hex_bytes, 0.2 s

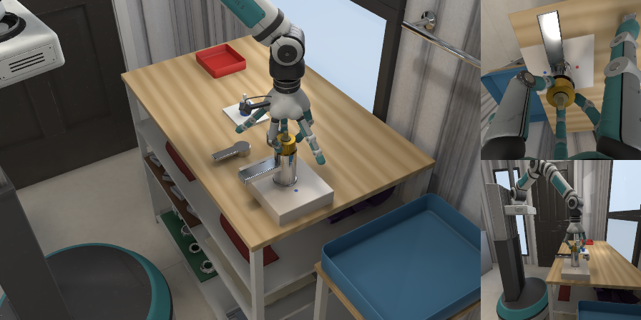R 75 768 965, 0 100 0, 57 0 82, 44, tips 0 -30 147, 109 -35 133, 18 24 147, -18 25 147, -113 -36 129. Base. Camera 937, -3 65 76, 100 4 0

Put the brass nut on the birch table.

8018047FC8028027D5D5380095A7397CD80D8337396F67538BE6F875F84881B83B800800800
